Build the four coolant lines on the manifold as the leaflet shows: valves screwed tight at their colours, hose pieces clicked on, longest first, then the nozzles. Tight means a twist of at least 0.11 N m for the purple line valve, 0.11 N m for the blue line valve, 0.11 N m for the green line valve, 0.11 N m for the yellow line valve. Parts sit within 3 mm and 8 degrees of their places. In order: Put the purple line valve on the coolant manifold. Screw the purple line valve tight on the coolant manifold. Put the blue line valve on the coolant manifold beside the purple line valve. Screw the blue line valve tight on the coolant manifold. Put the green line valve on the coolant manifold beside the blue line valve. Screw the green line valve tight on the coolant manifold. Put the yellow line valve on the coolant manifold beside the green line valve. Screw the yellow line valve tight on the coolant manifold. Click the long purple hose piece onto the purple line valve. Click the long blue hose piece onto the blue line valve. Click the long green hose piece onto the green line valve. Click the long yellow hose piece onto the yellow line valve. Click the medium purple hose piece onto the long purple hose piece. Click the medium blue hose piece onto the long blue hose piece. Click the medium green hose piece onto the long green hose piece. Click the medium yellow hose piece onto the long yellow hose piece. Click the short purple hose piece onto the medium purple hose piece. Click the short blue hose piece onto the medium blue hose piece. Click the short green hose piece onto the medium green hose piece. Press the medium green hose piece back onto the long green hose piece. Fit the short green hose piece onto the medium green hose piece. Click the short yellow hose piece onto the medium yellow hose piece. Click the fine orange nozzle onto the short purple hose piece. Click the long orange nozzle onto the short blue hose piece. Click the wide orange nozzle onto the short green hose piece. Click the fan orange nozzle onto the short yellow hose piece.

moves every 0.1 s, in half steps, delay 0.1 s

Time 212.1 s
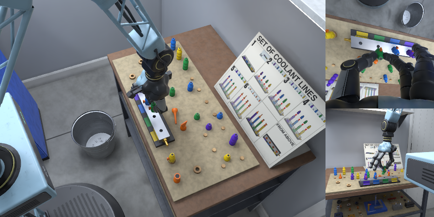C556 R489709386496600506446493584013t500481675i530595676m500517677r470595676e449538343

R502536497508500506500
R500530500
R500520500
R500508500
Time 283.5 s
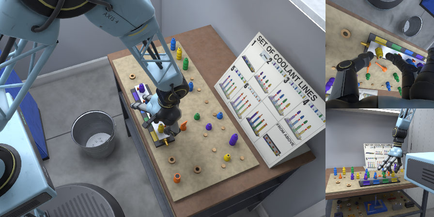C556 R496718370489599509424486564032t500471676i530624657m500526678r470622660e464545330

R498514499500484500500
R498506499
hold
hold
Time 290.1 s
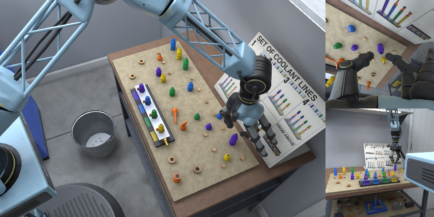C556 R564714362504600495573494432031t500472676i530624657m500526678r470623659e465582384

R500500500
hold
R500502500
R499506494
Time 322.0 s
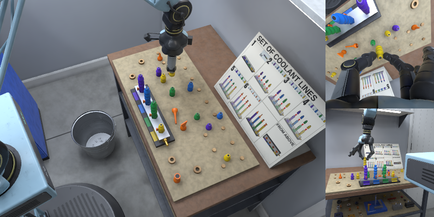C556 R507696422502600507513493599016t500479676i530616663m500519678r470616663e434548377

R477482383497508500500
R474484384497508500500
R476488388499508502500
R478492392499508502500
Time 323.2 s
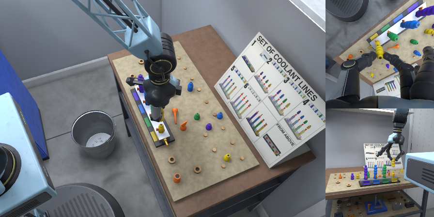C556 R496693370501600506525494597016t500479676i530616663m500519678r470616663e429530347

R500500500
hold
hold
R501506498
R504514498
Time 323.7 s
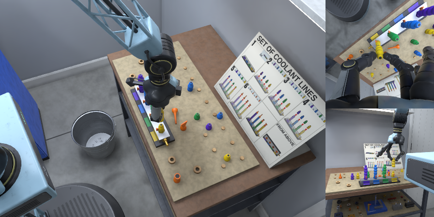C556 R496693370501600506525494597016t500479676i530616663m500519678r470616663e429530348

R504528498
R504538498
R501536498
R501528498
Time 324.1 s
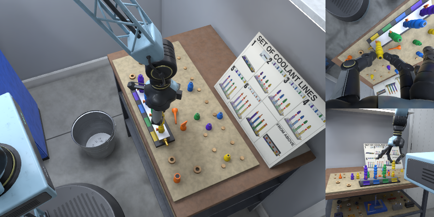C556 R496699369501600505525494597016t500479676i530616663m500519678r470616663e434533350

R498522499
R500518500
R500518500
R500518500
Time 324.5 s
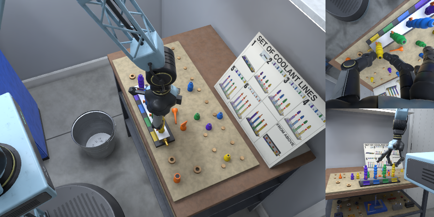C556 R497704369501600506525494597013t500481676i530616663m500517678r470616663e438535351

R500522500
R500526500500500500500
R500526500
hold
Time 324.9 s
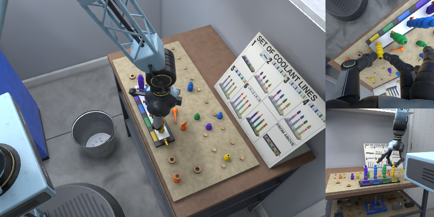C556 R497705369502600506525494597012t500482675i530616663m500518677r470616663e439536351

R499516502r500501500
R499506502i500501500
R500500500
R500496500
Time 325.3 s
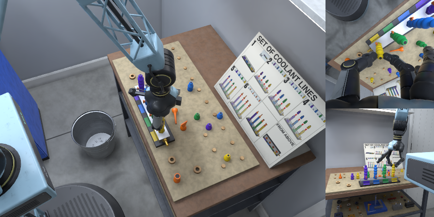C556 R496705369502600506525494597013t500481675i530617663m500518677r470618663e438536351

hold
Rt500505499i500501499
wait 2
R501498498i500499501
R503496500m500492497
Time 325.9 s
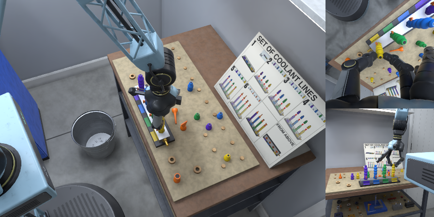C556 R496704369502600506525494597013t500481676i530618662m500518678r470617663e438535351

Rr500499500
R500498500t500506498i500500499m500490497r500498501
R500498500i500501499m500489496r500498502
Rt500507497i500499501m500488495r500498502
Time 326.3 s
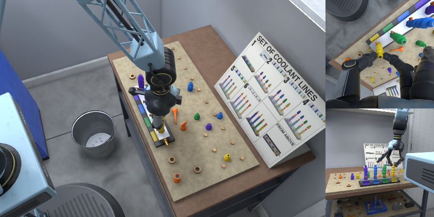C556 R496704369501600506525494597012t500482676i530617663m500517678r470616664e438535351

Rt500506498i500497502m500490497
Rt500502499i500498502m500497499r500499500
R500500500t500499500i500500499m500501500r500501498
Rr500502498
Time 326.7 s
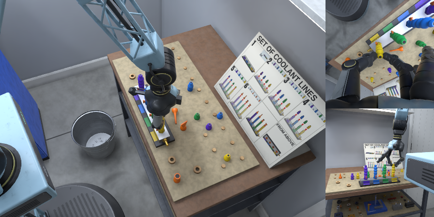C556 R496704369502600506525494597012t500482676i530615665m500517678r470614666e438535351

R500496500t500499500i500503498m500501500
R500488500t500499500i500504497m500501500
R499478504t500497500i500506495m500503500
R497466520500504500500t500493500i500505496m500506500r500503498e468488506
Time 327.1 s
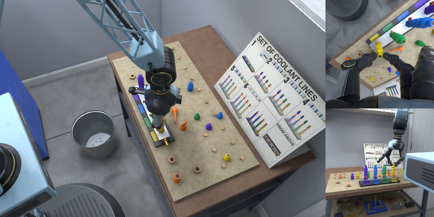C556 R497703369502600506525494597015t500480676i530615665m500519679r470616664e437534350

R498458540500508500500t500492500i500505496m500507500r500506496e458488516
R495466571500514500500i500508493r500506495e462498532
R496480596499518502500i500505496r500504496e469510549
R497496612499520502500i500504496r500503497e475522564
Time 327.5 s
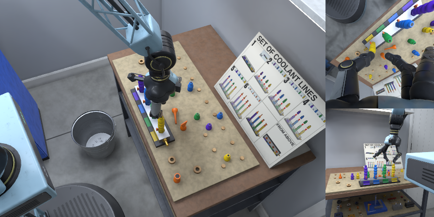C556 R496695381502600506533494594030t500472676i530621660m500526679r470621660e428533357

R495506618500522500500
R493516617500522500500
R493522617500522500500
R493530617500522500500
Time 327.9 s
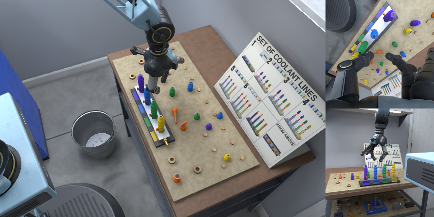C556 R495696403502600505546495588031t500472676i530624657m500526679r470624657e425539369

R496534614501522498500e488552578
R497540609503520500500e487556578
R496544604503518500500
R495548591501516498500
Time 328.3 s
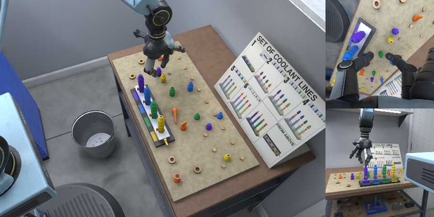C556 R494703428503600504561495579031t500472676i530624657m500526679r470624657e422550386

R497546575501514498500
R498544553503510500500
R500540537503506500500
R500532520503504500500
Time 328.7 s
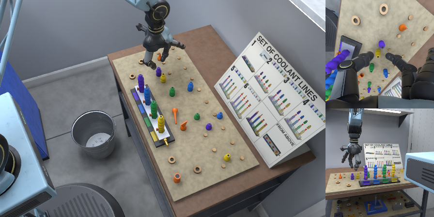C556 R494714445504600503569495572031t500472676i530624657m500526679r470624657e421563399

R500524510
R499512502
hold
R501500498
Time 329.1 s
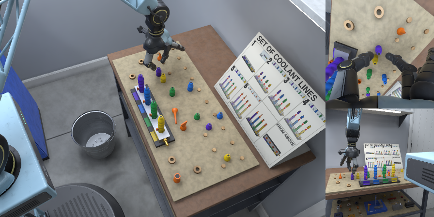C556 R494719448504600504570495571031t500472676i530624657m500526679r470624657e422567401

R501500498
hold
hold
R502506497
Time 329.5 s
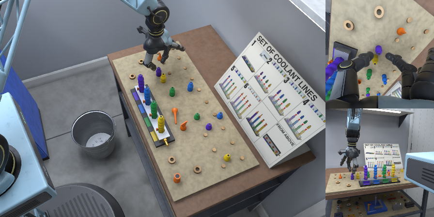C556 R494719448504600504570494571031t500472676i530624657m500526679r470624657e423567401

R504516495
R502528494
R502534497
R500530500
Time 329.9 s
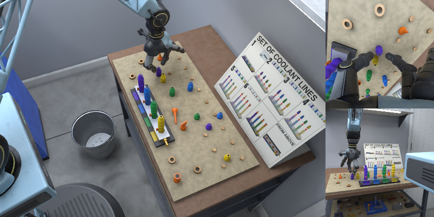C556 R494723447504600504570494571031t500472676i530624657m500526679r470624657e424568402

R500522500
R498510499
R500502500
hold
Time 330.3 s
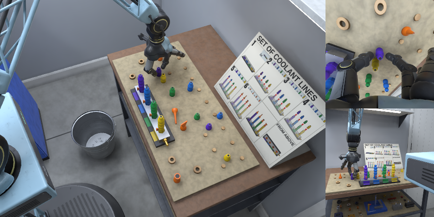C556 R494728447504600504570495571031t500472676i530624657m500526679r470624657e426571403

hold
Rt500502500m500497500
Rt500506500m500494500
Rt500509500m500491500
Rt500511500m500494500
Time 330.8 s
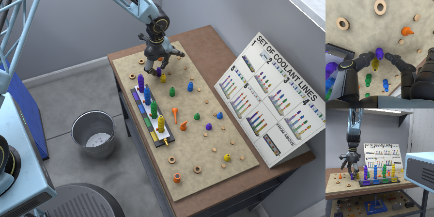C556 R494728447504600504570494571024t500475676i530624657m500523679r470624657e426571403

Rt500506500m500494500
Rt500505498i500499501m500489496r500499501
Rt500514493i500494505m500472487r500495504
Rt500523488i500493506m500461478r500493506
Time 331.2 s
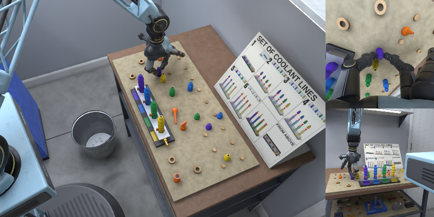C556 R494727447504600504570494571017t500479677i530624657m500520679r470624657e426571403

R500498500i500492506m500463480r500492506
R500488500t500524488i500492506m500462479r500492506
R500476497t500520491i500492506m500466483r500492506e484488498
R498456496t500516493i500492505m500471486r500492505e477476491
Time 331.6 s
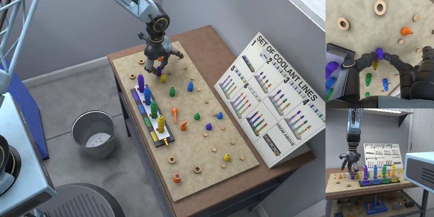C556 R494726447504600504570494571014t500480675i530614665m500518678r470614665e426571403

R495440494t500512495i500492505m500477490r500492505
R493418482t500509497m500482493
R486406472500502500500t500505498i500501500m500488496r500500501
R474402458t500503499i500505497m500493497r500505497
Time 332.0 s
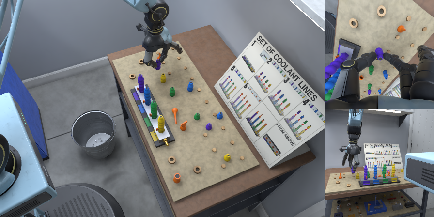C556 R493711445504600505570494571016t500479676i530606670m500519678r470606670e421562398

R469404447i500507495r500507496
R465412437497502500500i500506496r500507495e451430439
R461424432497504500500i500505496e451436439
R461442434i500504498r500503497e461446439
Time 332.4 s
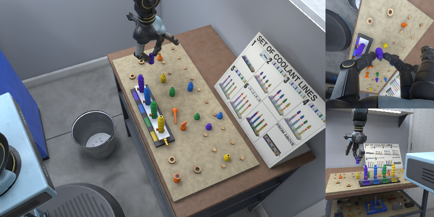C556 R486691433505600505571493570017t500478676i530614666m500519678r470614666e411546385

R466458438499502502500i500503498m500493498r500502498e469456445
R470474446
R475486457i500502498
R484500471
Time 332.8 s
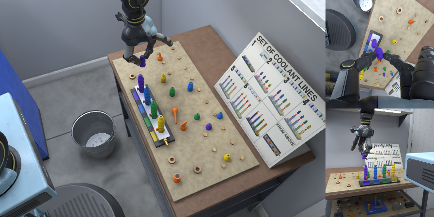C556 R478683420505600505572493569017t500478676i530614666m500519678r470616663e404535372

R492508484497502500500
R496506495
hold
R500500497
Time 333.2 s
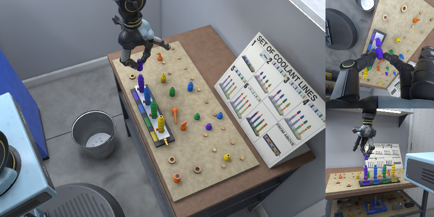C556 R477683417505600504573494568017t500478676i530616665m500519678r470616663e403533370

hold
R500500500
hold
R500504500
R499510502504500498500
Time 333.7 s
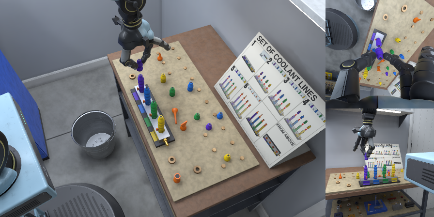C556 R477683417505600504573494568017t500478676i530616665m500519678r470616663e403533370

R499522502505500496500
R499534502506500495500
R499538502505500496500
R499534502
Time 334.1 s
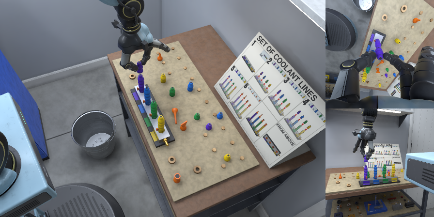C556 R476688418507600507573490568017t500478676i530616665m500519678r470616663e404534371

R501526498
R500520500
R498516499
R501516498
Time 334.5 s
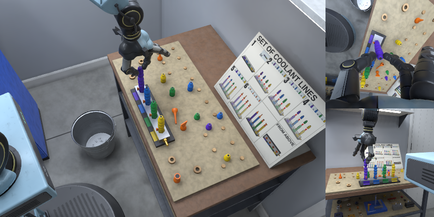C556 R476694418507599508573489568017t500478676i530616665m500519678r470616663e407537374

R501516498
R500520500
R500522500
Rt500505499m500490498
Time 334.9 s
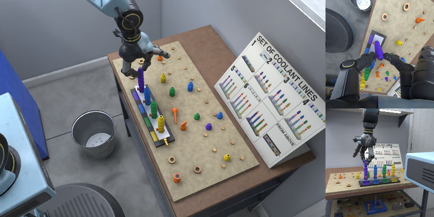C556 R476697418508599509572488568017t500479675i530616665m500520678r470616663e409537375

R498508499i500504497m500488496r500499501
R500492500t500507498m500486495
R502486501t500508497i500503498m500486495r500498502
R502480501t500509497m500485495r500498502
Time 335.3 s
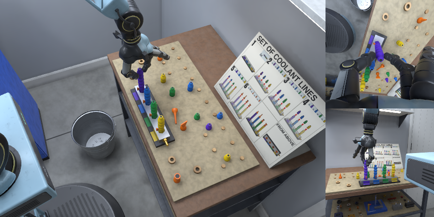C556 R476698418507599508572489568019t500478676i530618663m500520678r470616664e409538375

R500480500t500511496i500499500m500484494r500497502
hold
R500498500t500510497i500497502m500489496r500498501
Rt500509497i500495504m500487495
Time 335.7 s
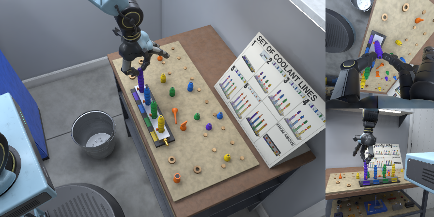C556 R476695418507599508573489568011t500481675i530617663m500515677r470613666e408537373

Rt500510497i500494504m500486494r500499501
Rt500510496m500484493
R500496500t500511496i500497502m500482493r500498501
hold
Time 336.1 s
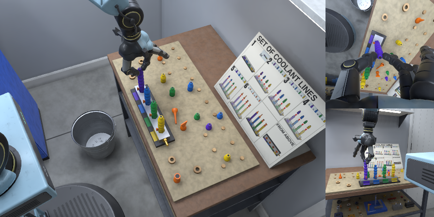C556 R476695418507599508572489568011t500481675i530611667m500516677r470611667e408537373

Rt500513495i500498502m500480491r500498501
Rt500514495i500497502m500479491r500498502
Rt500515494i500496502m500478490r500497502
Rm500477489r500496502
Rt500508497i500501500m500488495r500499500
Rt500499500i500503499m500499500r500503498
